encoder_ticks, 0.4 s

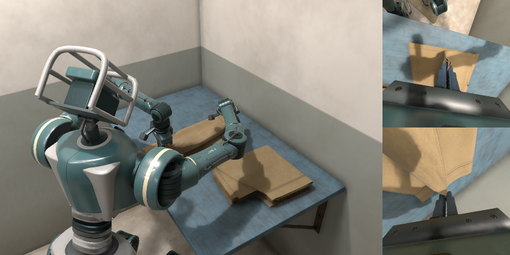R joints 81 21 -83 53 -119 50 -100, 746 -163 61, 66 10 -74, 46 73 50, 5. L joints 106 7 -97 109 98 -94 67, 349 -1 113, 15 23 -96, 52 81 27, 3. Torso joints 301. Base. Camera -509 -642 917, 72 41 -56, 46 -88 -5
2968,2290,1100,2654,690,2614,911,5,3259,2129,941,3289,3159,975,2813,3,301,0,0,2048

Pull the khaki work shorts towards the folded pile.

2993,2255,1104,2615,704,2640,893,7,3300,2261,1006,3277,3231,946,2683,0,302,0,0,2048
